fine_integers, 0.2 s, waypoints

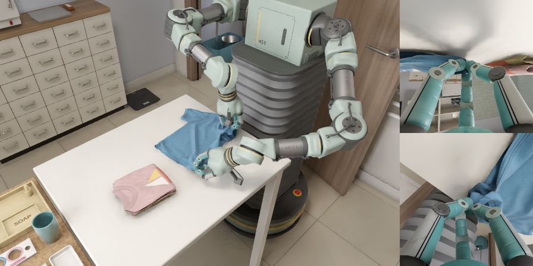R 393 90 928, -22 5 -97, 18 -98 -9, 3, tips 0 4 144, -11 9 140, -8 -9 145. L 592 122 875, 24 -69 -68, 72 60 -35, 0, tips 0 7 148, 8 -4 149, -7 -3 149. Base. Camera 1070 662 1642, -51 -57 -65, -74 67 0
39263,8988,92771,-30423,-2860,3368,341,0,357,14393,-1104,874,13975,-762,-857,14463,59181,12173,87494,8912,23231,-8270,22,0,750,14772,804,-426,14885,-698,-336,14920,0,0,0

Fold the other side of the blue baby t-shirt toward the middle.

39273,8897,92907,-30304,-2959,3370,3821,0,2425,12786,-2354,-1355,12203,2492,-1433,12001,59144,12155,87481,8912,23232,-8271,4216,0,-2065,12828,-2834,1663,11721,2912,1716,11641,53,-3,0
